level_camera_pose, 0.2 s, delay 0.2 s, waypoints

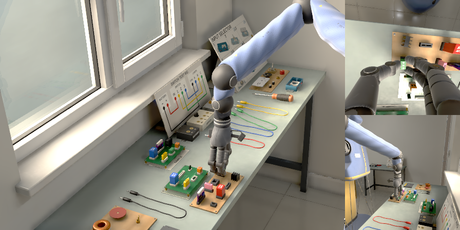R 122 1073 1623, -3 100 -7, -47 -7 -88, 7, tips 0 -14 176, 15 15 178, -15 15 178. Camera 1110, -3 46 89, 100 6 0
R530768656497600493453493412007t500500500i500500500m500500500

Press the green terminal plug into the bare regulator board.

R530762656497600493453493412000t500528485i500478490m500478490
